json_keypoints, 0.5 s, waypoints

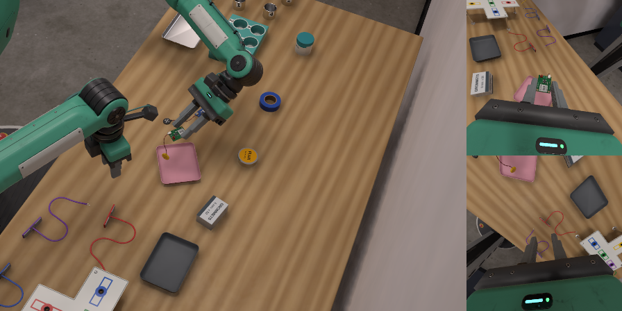R 538 -269 1006, 0 2 -100, 72 -69 -1, 30. L 640 -67 927, -55 -57 -61, -72 69 1, 29. Camera 867 -995 2127, -6 59 -80, 97 22 9
{"right": {"points": [537.9, -271.2, 1125.8, 519.8, -252.0, 1006.1, 556.0, -286.4, 1005.6]}, "left": {"points": [706.6, 1.1, 999.6, 622.3, -50.5, 927.2, 657.7, -84.4, 926.8]}}

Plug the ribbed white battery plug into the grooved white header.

{"right": {"points": [540.1, -294.8, 1132.7, 522.8, -277.2, 1012.6, 559.1, -311.6, 1012.7]}, "left": {"points": [713.3, -11.3, 993.3, 634.7, -67.2, 919.8, 659.6, -91.2, 919.5]}}
